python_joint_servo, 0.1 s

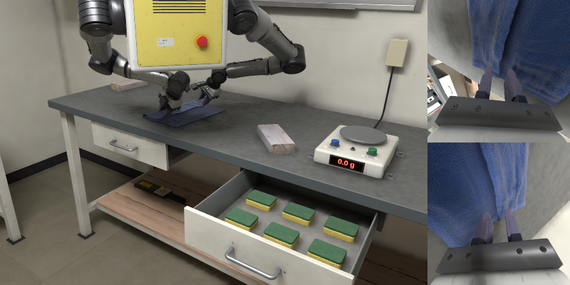R joints 34 57 -73 121 26 -52 -47, 423 -209 216, 49 28 -83, 71 42 56, 26. L joints 61 4 -116 116 36 -111 61, 299 -1 215, 48 28 -83, -71 -42 -56, 26. Torso joints 482. Base. Camera -1157 212 700, 88 -26 -40, -28 -96 1
right.servo_j([0.598, 0.992, -1.266, 2.117, 0.455, -0.908, -0.819])
right.gripper.move(0.026)
left.servo_j([1.073, 0.066, -2.032, 2.020, 0.622, -1.929, 1.072])
left.gripper.move(0.026)
torso.move(0.482)
base.move(0.000, 0.000, 0.000)

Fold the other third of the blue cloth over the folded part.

right.servo_j([0.648, 1.059, -1.311, 2.204, 0.642, -1.083, -0.870])
left.servo_j([1.089, 0.028, -2.007, 2.070, 0.780, -1.802, 1.147])
torso.move(0.481)
